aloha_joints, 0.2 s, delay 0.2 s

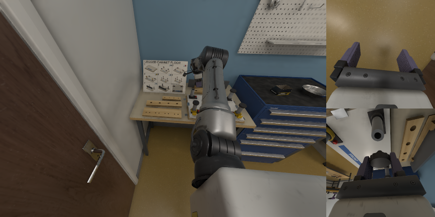R joints 18 114 -100 52 -27 63 -81, -50 -890 1016, -26 0 -97, 0 -100 0, 45. L joints 24 -11 138 49 6 8 140, 75 360 392, -31 44 -84, 93 31 -19, 94. Torso joints 336. Base. Head -85 44. Camera 167 -82 1490, 6 -72 -69, -100 -9 0
[0.424, -0.192, 2.409, 0.847, 0.102, 0.147, 2.435, 1.00, 0.311, 1.988, -1.746, 0.901, -0.467, 1.099, -1.419, 0.48, 0.336, 0.000, 0.000, 0.000, -1.482, 0.768]

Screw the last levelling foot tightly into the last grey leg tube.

[0.425, -0.192, 2.409, 0.847, 0.102, 0.147, 2.435, 1.00, 0.297, 1.983, -1.729, 0.905, -0.473, 1.092, -1.406, 0.42, 0.336, 0.000, 0.000, 0.000, -1.480, 0.769]
